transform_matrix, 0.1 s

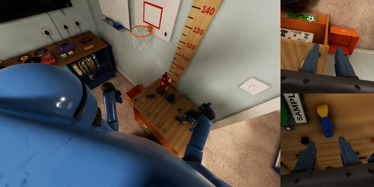R 491 -172 810, 9 35 -93, -97 23 -1, 50. L 344 369 874, 17 -7 -98, 37 93 0, 36. Base. Camera 91 32 1593, 47 25 -85, 47 -88 0
right matrix: -0.210 -0.974 0.086 0.491 -0.910 0.226 0.347 -0.172 -0.358 -0.005 -0.934 0.810; gripper: 0.050
left matrix: -0.914 0.372 0.165 0.344 0.365 0.928 -0.068 0.369 -0.179 -0.002 -0.984 0.874; gripper: 0.036
base: 0.000 0.000 0.000

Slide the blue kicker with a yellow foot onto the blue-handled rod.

right matrix: -0.186 -0.980 0.076 0.488 -0.914 0.201 0.351 -0.173 -0.360 -0.005 -0.933 0.804
left matrix: -0.914 0.371 0.165 0.344 0.365 0.928 -0.068 0.369 -0.179 -0.002 -0.984 0.873
